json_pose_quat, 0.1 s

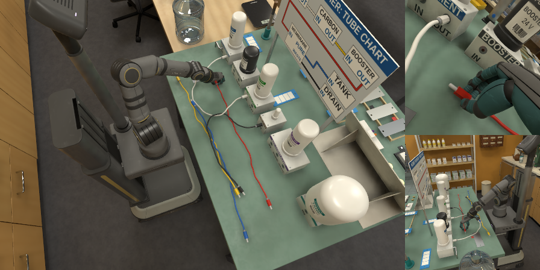R 445 199 13, 5 14 -99, 100 -5 4, 9, tips 13 31 103, 20 53 105, 5 51 104. Base. Camera 124 -493 1043, 14 39 -91, 94 -34 0
{"arm": {"position": [0.445, 0.199, 0.013], "rotation": [0.034, -0.722, -0.688, -0.064], "gripper": 0.009, "thumb": [0.013, 0.031, 0.103], "index": [0.020, 0.053, 0.105], "middle": [0.005, 0.051, 0.104]}, "base": [0.000, 0.000, 0.000]}

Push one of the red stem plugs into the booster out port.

{"arm": {"position": [0.444, 0.191, 0.017], "rotation": [0.034, -0.723, -0.687, -0.064], "gripper": 0.000, "thumb": [0.015, 0.049, 0.095], "index": [0.018, 0.042, 0.101], "middle": [0.005, 0.043, 0.101]}}
